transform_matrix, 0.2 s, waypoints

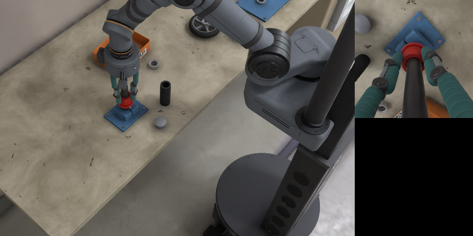R 456 344 882, 0 0 -100, 5 100 0, 36. Base. Camera -220 959 2064, 35 -46 -82, -76 -65 4
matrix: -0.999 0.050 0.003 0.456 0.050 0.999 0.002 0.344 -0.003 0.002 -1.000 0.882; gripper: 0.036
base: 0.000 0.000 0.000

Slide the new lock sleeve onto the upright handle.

matrix: -0.999 0.049 0.001 0.456 0.049 0.999 0.003 0.344 -0.001 0.003 -1.000 0.877; gripper: 0.024
